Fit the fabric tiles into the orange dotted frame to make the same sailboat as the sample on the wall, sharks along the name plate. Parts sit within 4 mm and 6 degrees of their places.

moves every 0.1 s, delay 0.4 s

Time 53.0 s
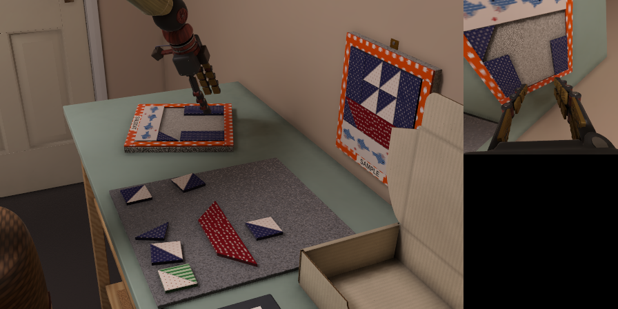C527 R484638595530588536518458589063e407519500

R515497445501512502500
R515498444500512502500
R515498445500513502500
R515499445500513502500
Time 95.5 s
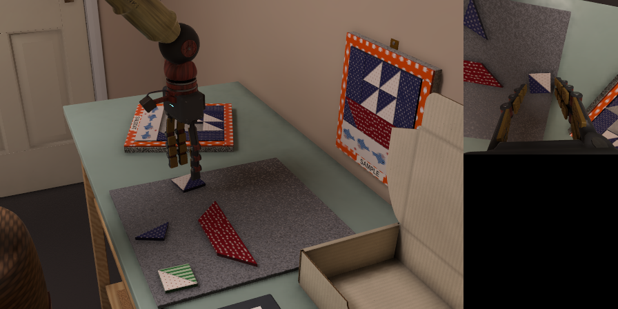C527 R474649526500600500445500583066e408511480

R499505499
hold
hold
R500498499500500500484
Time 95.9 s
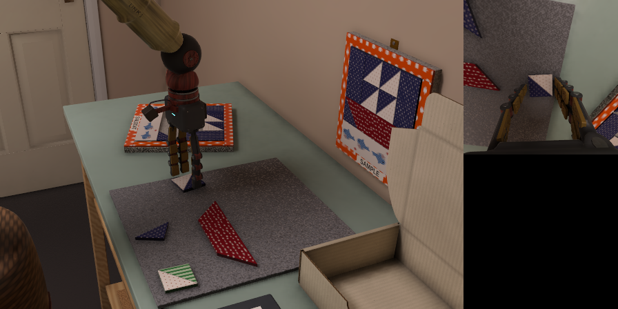C527 R475655526500600500446500584066e411513482

hold
hold
hold
hold
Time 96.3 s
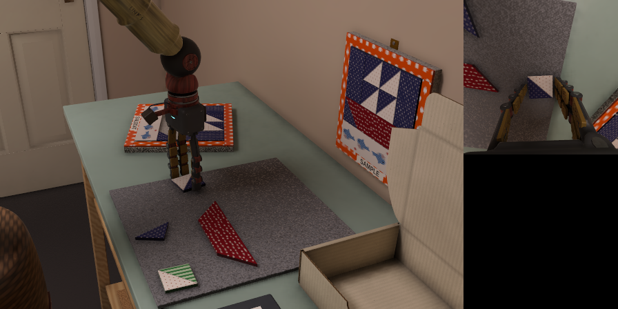C527 R474656526500600500446500584066e411514482

hold
hold
hold
R499498499500500500490
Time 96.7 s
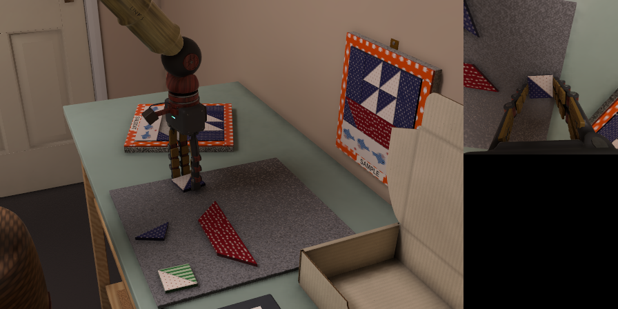C527 R475656526500600500446500584057e411514483

R499493499
R499487499501499499500
R499478502502498497500
R499471505503497495500
R499468511506495491500
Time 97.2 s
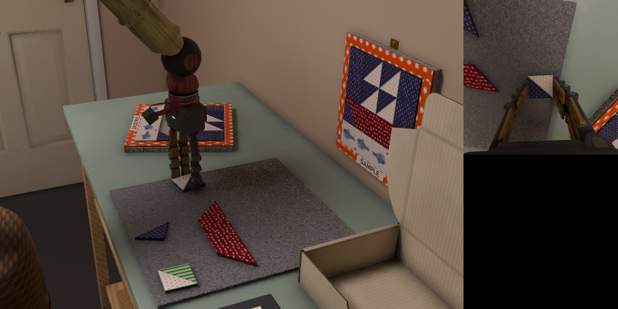C527 R475656526500600500446500584056e411514483

R499470516508494489500
R498474520509492487500
R499478522509491487500
R499483523509491487500
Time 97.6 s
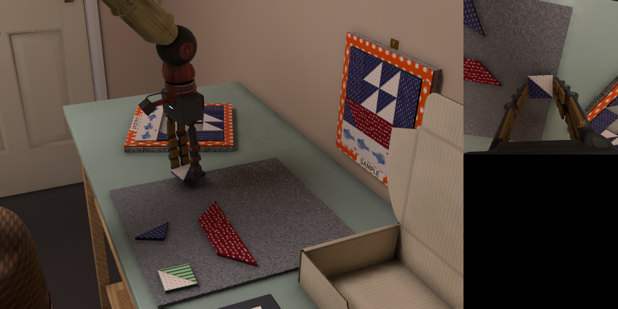C527 R475649527504600502444500583056e406510480

R499486525509490487500
R499488528508489486500
R498490530507488487500
R498492535504486490500
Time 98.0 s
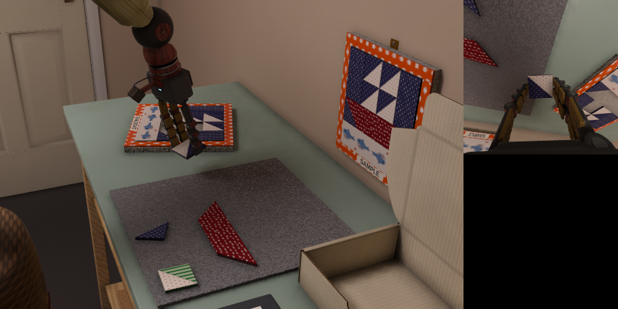C527 R474638536520597515435502576056e395505474

R497494541501484492500
R497496546499483494500
R497498546497483495500
R497499545496483496500
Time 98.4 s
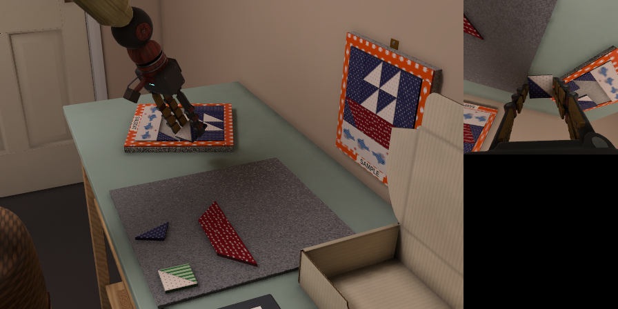C527 R474634547535589530425507566056e389505472

R496500542494484498507
R496502536491486501500
R497504530489488504500
R498505527487489506500
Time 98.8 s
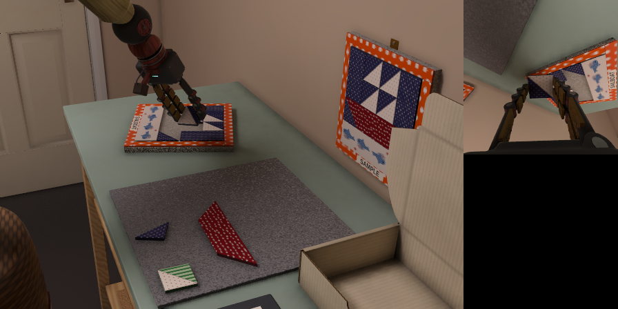C527 R473633566535586537413516546056e393507480

R498506524486490507500
R498509522486492507500
R498512520485493505500
R498514517486493504500
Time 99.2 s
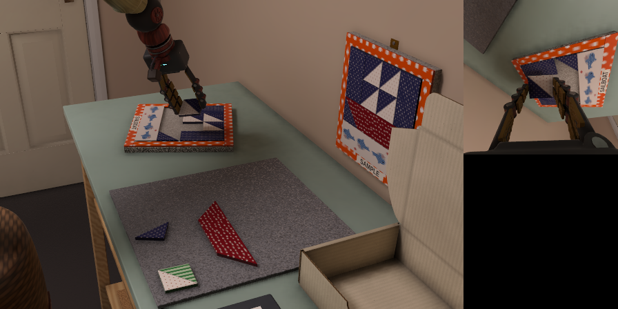C527 R472635582527591532405519525057e399511491

R498516514487494504500
R499519510491495504500
R499519506494497503500
R499514502497498502500
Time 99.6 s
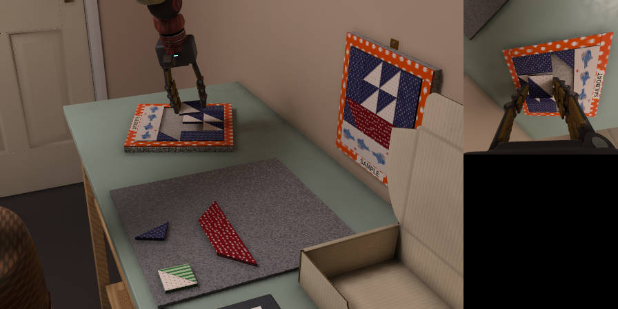C527 R471639592514598514401513508057e407520506

R499507500
hold
hold
R500498499
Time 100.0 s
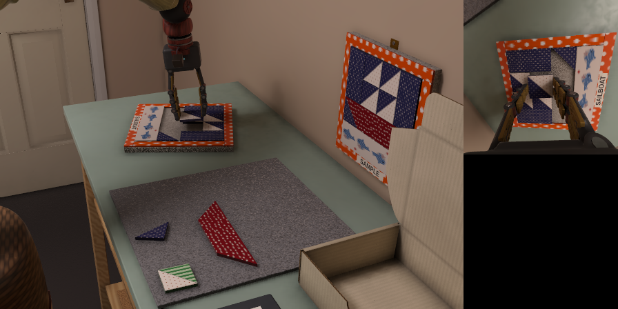C527 R471648597508600500400508499057e412530518

hold
hold
hold
R499502498501501500500
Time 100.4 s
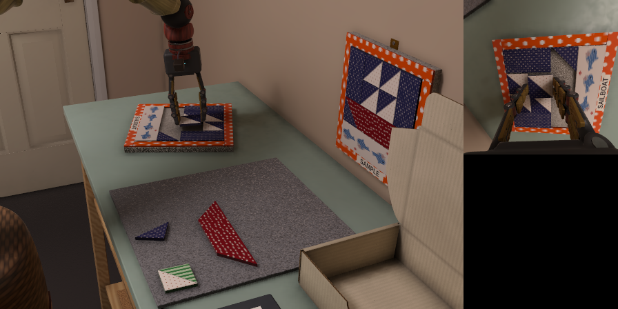C527 R471650597507600499400507498057e413531519

R500506497
R500507497
R500506498
R500504499
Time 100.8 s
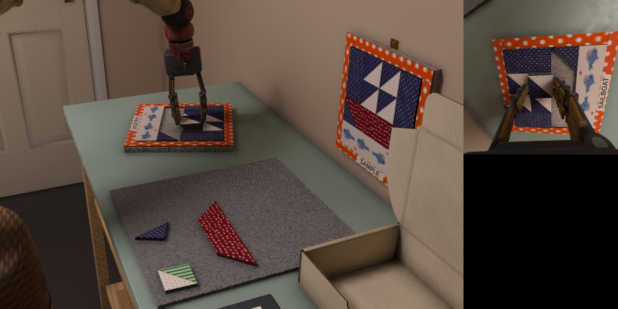C527 R471650597507600499400507499057e413531519

R501502499
hold
R500499499500500500510
R499498499500500500506
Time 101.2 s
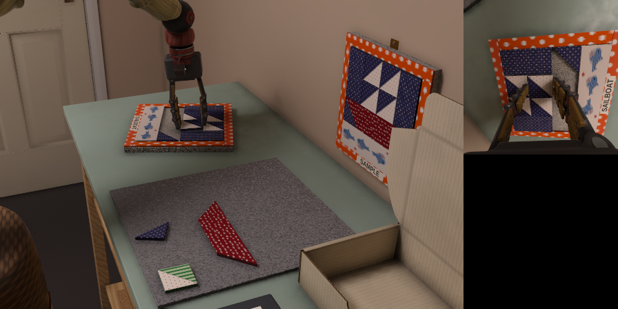C527 R471653597507600500400507499057e414532519

hold
hold
hold
hold
hold
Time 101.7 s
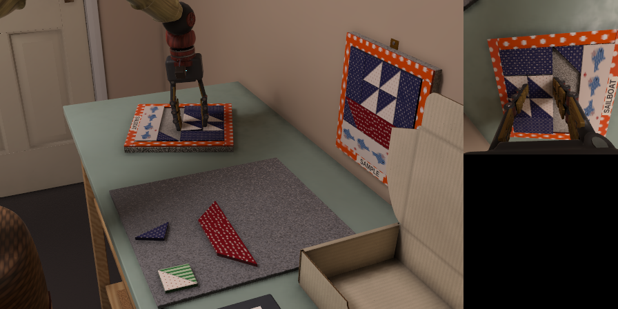C527 R471654597507600500400507499057e414533520

hold
R499492498501500499500
R499486496502500499500
R499478490505501497500
R498475483508503496500
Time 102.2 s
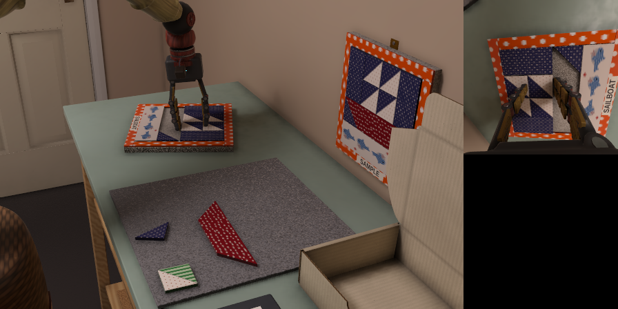C527 R471654597507600500400507499063e414533520

R497474475512505494500
R497477468515506494497
R497481462516506493500
R497484458516507493492
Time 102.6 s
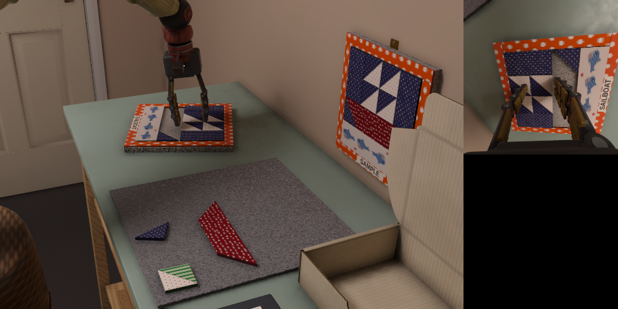C527 R471650596509600503400509500063e412529516

R497487454515508492500
R496489451514509491489
R495492447512510492500
R495494444509511494500
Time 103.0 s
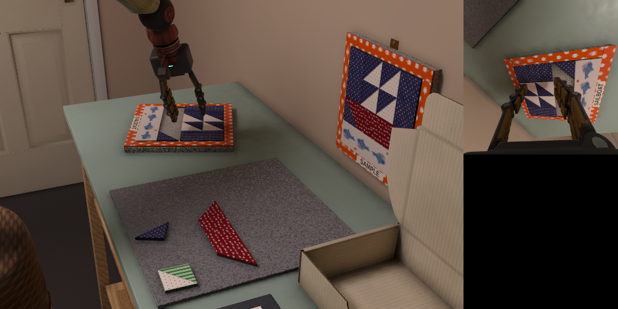C527 R470640581521595524402518513063e403515498

R496496442505511498500
R496497441501511501500
R497498440500512502500
R497499440499512502497
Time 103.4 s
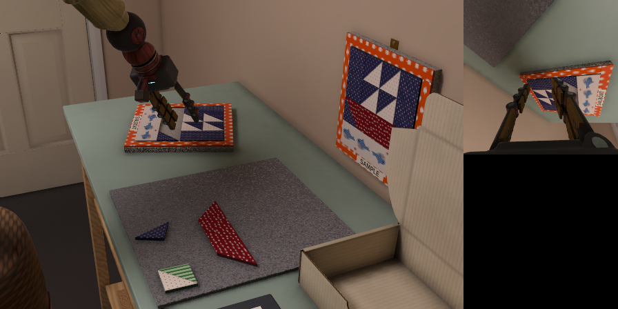C527 R469637560536585538408525530051e392507479

R497500439499512502500
R497500439498512503500
R497501439496512507500
R498502439493512511500
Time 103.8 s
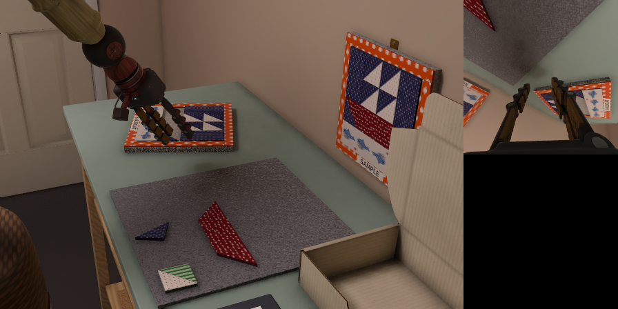C527 R467636537542584535415524546051e382504465

R498504443491511514500
R497506446490511516500
R497507451491510516500
R497508455491509517500
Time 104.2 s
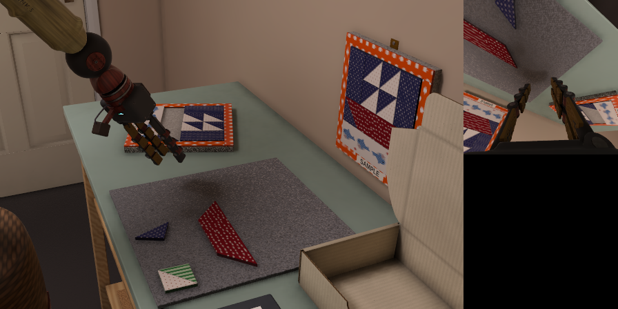C527 R466636512542587526422520559048e373502457

R497510460492508517500
R497512465493507516500
R497515472495506513500
R498516479496504510500
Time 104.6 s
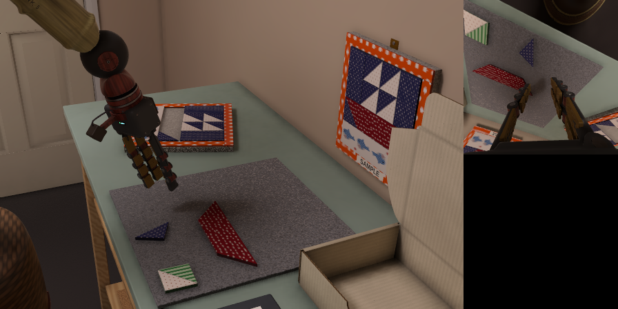C527 R464640492524596511427510568048e375501456

R499514487497502506500
R500509494
R499504498499501501500
hold
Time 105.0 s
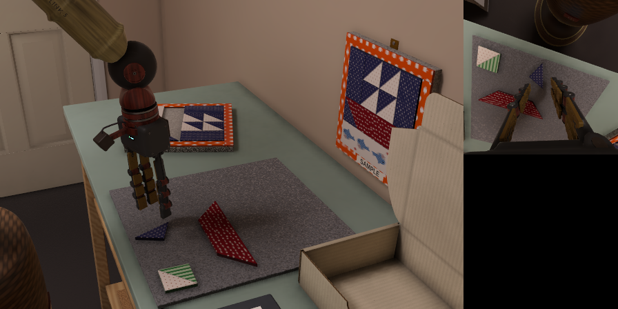C527 R463645479504600502433501574048e386502458

R500499500500500500500
hold
hold
R499498499
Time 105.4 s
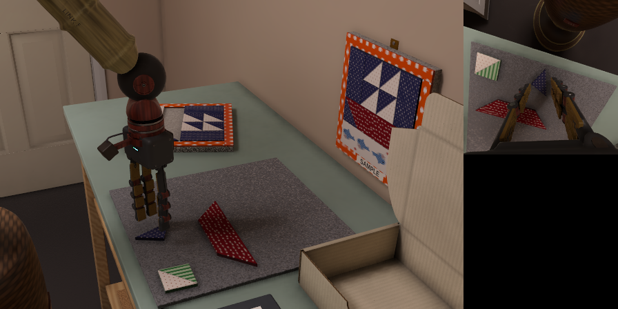C527 R463649477500600500434500575048e392503459

hold
R500501498
R502505496
R503507495
R502508496
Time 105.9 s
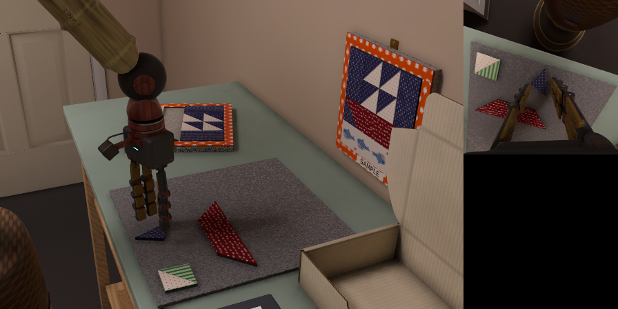C527 R463649477500600500434500575048e392503459

R500508498
R499508499
R499506500
R499503500
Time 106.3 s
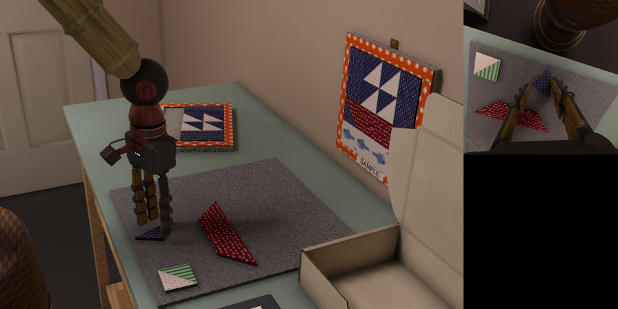C527 R464652476500600500434500575048e395504459

hold
R499499499
R500499499500500500485
hold
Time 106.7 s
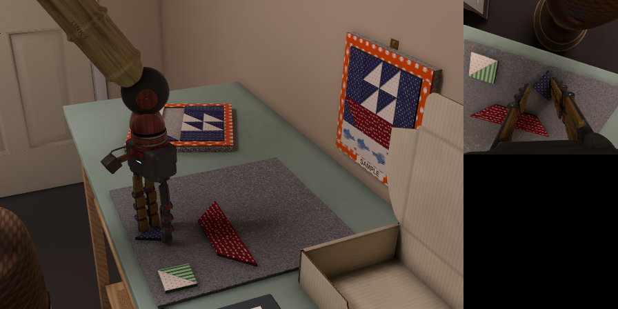C527 R464655476500600500434500575048e397505460

hold
hold
hold
hold
hold
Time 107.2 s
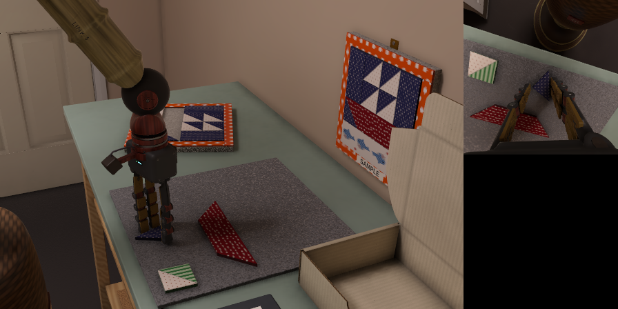C527 R464656476500600500434500575048e398506460

hold
R499499499500500500493
R499499499500500500504
R499498499500500500490
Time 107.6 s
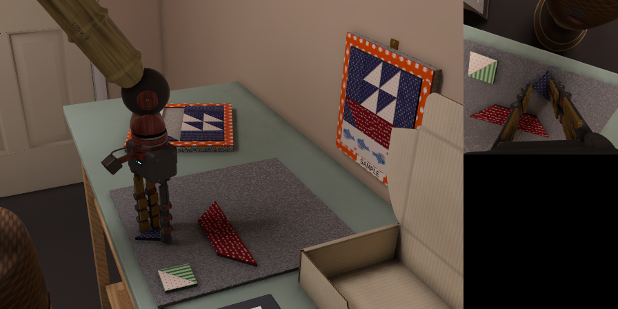C527 R464656476500600500434500575039e398506460

R499493499
R499486501500499499500
R499478506501496497500
R498473511501493495500
R498472518502489493500
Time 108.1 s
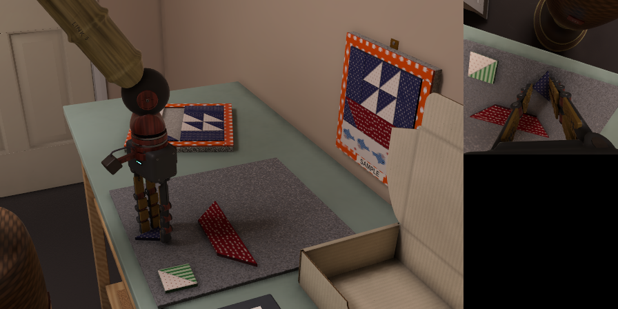C527 R464656475500600500434500575039e398506460

R498475523502486491500
R499480526502484490500
R499483527503484489500
R499486528503483489500
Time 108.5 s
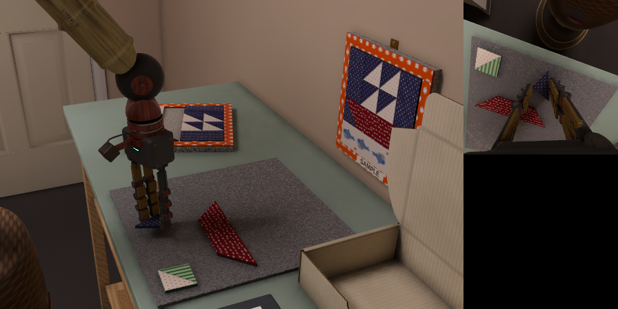C527 R464648478504600501430502571039e390503459

R498488528503483490500
R498489528502483490500
R498490529502483490500
R498492529502482491500
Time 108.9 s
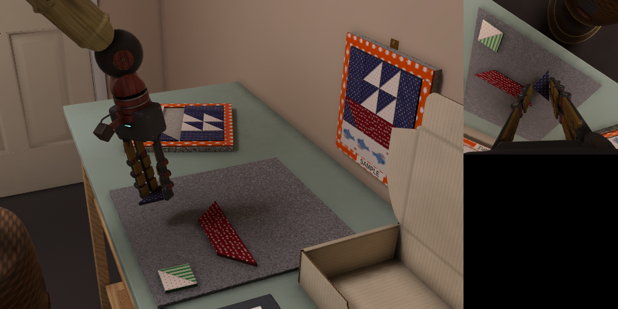C527 R463640489518598505417512555039e378501457

R498492530501482491500
R498493530501482491500
R498493531501482491500
R498494531501482491500
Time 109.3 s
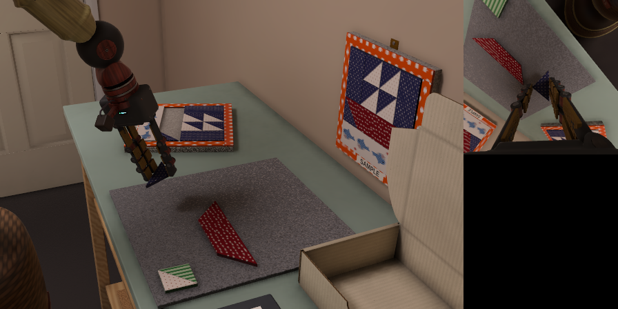C527 R463636501530595513409524534039e372500455

R498495532500482491500
R497496532499482491500
R497496532499482492500
R497496533497482493500
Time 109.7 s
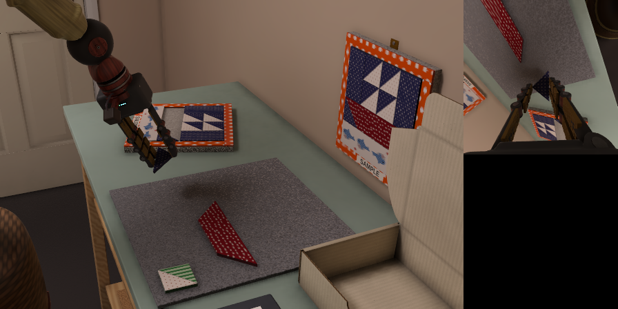C527 R462633514537590523407536509039e371501455

R497497534496482494500
R497497535495481494500
R496497534495481494500
R496497534496482494500
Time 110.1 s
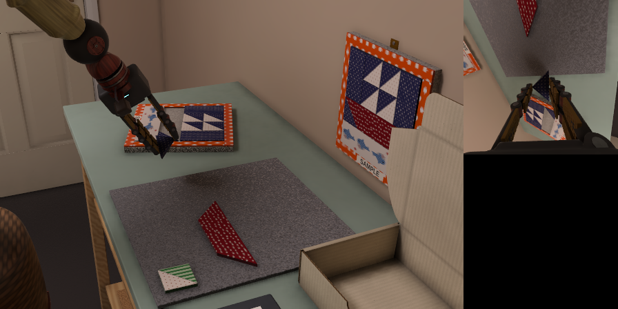C527 R462632527541586532413547485039e372502457

R496498533496482494500
R496498533495482494500
R497498533495482493500
R496498533496482493500
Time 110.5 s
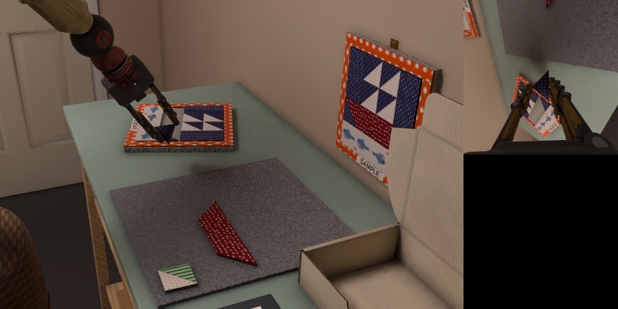C527 R461632542539585536425552459039e377502462

R496498534496482493500
R497498534496482493500
R496499533495482493500
R496499533495482493500
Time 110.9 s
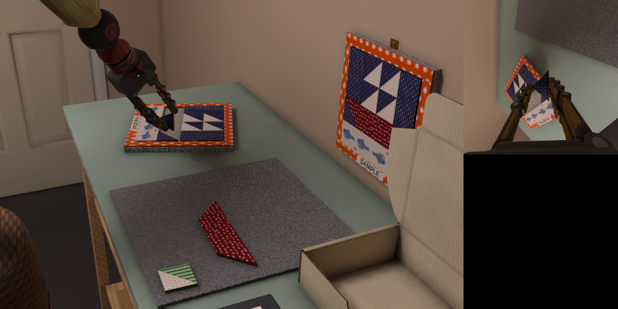C527 R460631556537584540443554438039e382503469

R497498533495482493500
R497499532494483494500
R497500531492483495500
R497500530491483496500
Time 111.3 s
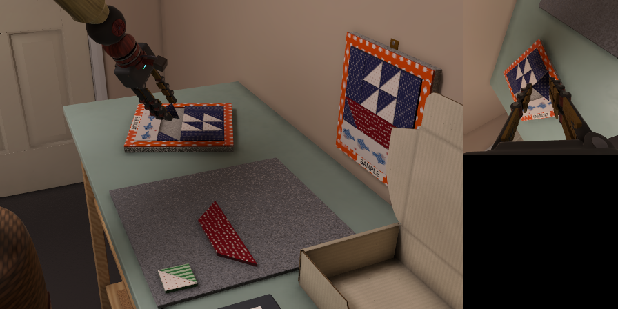C527 R459632570534584543467554422039e386505477

R497500530491483497500
R497501529491483498500
R497502529490483498500
R498502528490484498500
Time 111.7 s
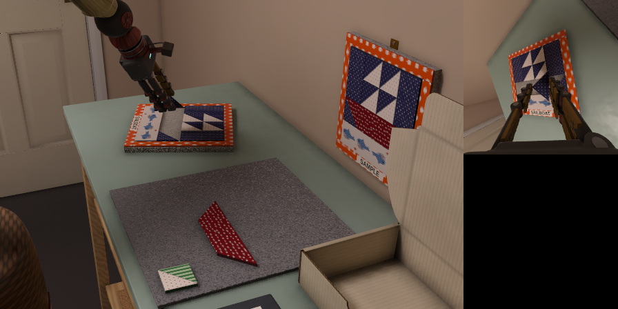C527 R458632584530585543493547412039e390507486

R498502528490484499507
R497503527490483501500
R497504526491483502500
R498506525492483504500
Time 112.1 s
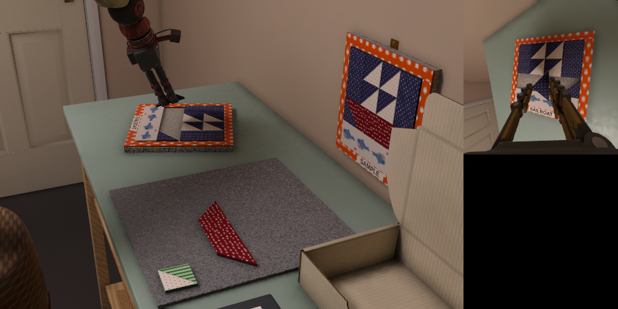C527 R456634597523590537517534407039e395512496

R498506525493483505500
R497507525493483507500
R497509525493484507500
R498512523494485507500
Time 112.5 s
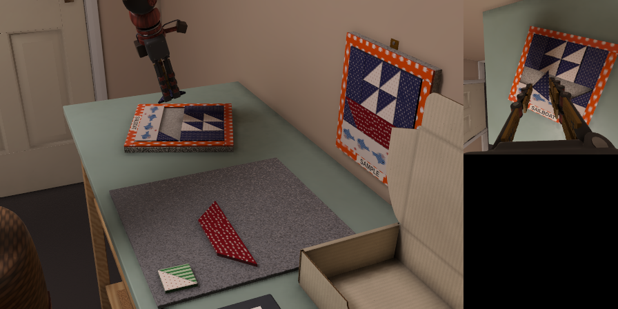C527 R455636609514595527539520410039e400518509

R498515520494486506500
R498517515495489504500
R498517511496493502500
R498513505498496501500
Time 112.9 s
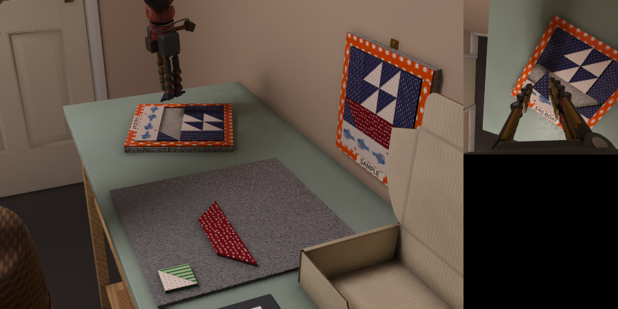C527 R454640620499598518558515420039e407530522

R499507501
R500501499
hold
hold
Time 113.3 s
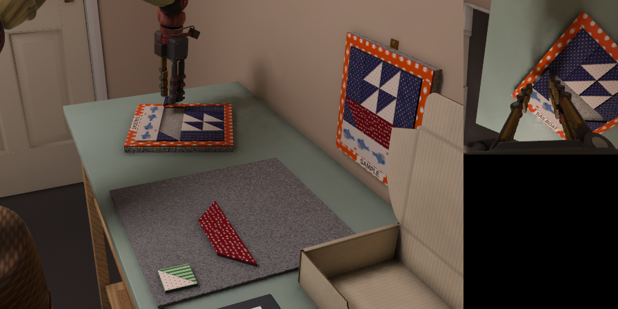C527 R454647628490599509570513430039e412543533

hold
R498503498499500501500
R498506497
R498508497
